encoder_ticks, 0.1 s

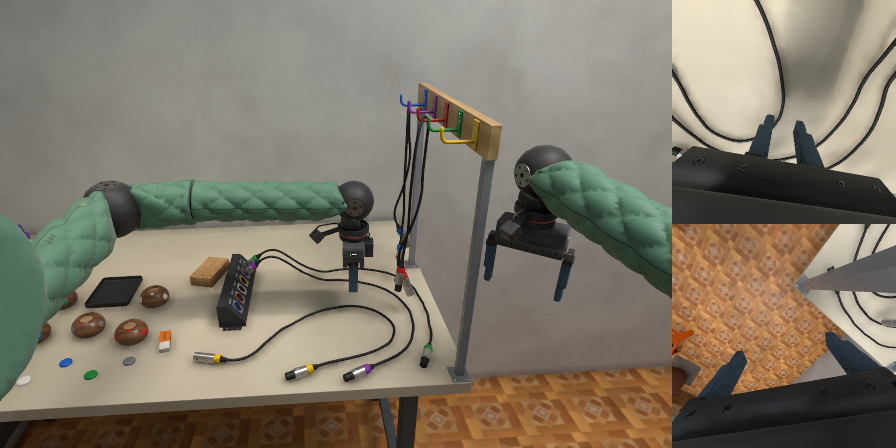R joints 102 40 -91 91 99 -97 51, 850 -199 202, 0 0 -100, 0 100 0, 110. L joints 95 38 -94 92 93 -89 -3, 855 166 71, 0 0 -100, 84 54 0, 28. Torso joints 460. Camera 103 -313 644, 74 52 -43, 57 -82 -1
3211,2502,1018,3079,3175,946,2630,110,3125,2480,982,3092,3110,1038,2008,28,460

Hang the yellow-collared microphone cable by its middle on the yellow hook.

3211,2502,1017,3078,3175,946,2630,110,3108,2485,979,3098,3096,1052,2033,28,460
